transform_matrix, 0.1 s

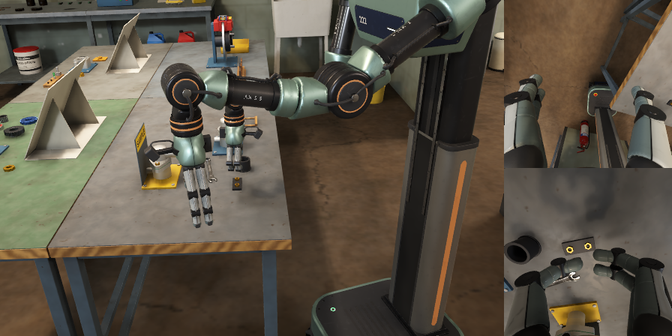R 455 -209 74, 0 0 -100, 42 91 0, 13, tips 0 -15 129, 12 15 130, -12 15 130. L 657 238 258, 0 0 -100, 0 -100 0, 126, tips 0 75 145, 12 -74 147, -12 -74 147. Base. Camera 769 1051 745, -25 -85 -46, -95 30 -4
right matrix: -0.906 0.423 0.002 0.455 0.423 0.906 0.004 -0.209 0.000 0.005 -1.000 0.074; gripper: 0.013; thumb: 0.000 -0.015 0.129; index: 0.012 0.015 0.130; middle: -0.012 0.015 0.130
left matrix: 1.000 0.000 -0.002 0.657 0.000 -1.000 0.001 0.238 -0.002 -0.001 -1.000 0.258; gripper: 0.126; thumb: 0.000 0.075 0.145; index: 0.012 -0.074 0.147; middle: -0.012 -0.074 0.147
base: 0.000 0.000 0.000

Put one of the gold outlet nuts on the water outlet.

right matrix: -0.916 0.401 0.001 0.455 0.401 0.916 0.004 -0.211 0.001 0.004 -1.000 0.051; index: 0.012 0.014 0.130
left matrix: 1.000 0.000 -0.002 0.656 0.000 -1.000 0.001 0.238 -0.002 -0.001 -1.000 0.258
